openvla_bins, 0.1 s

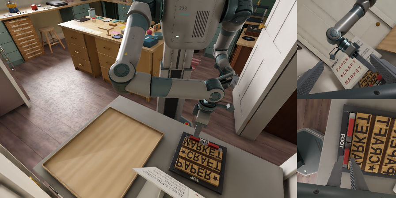R 232 162 747, -2 75 66, -43 59 -68, 18. L 343 -42 772, -54 43 -72, -68 28 67, 128. Base. Camera 1530, 2 -75 -66

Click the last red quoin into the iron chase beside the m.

129 126 126 128 128 128 36 128 128 128 128 128 128 255 128 128 128
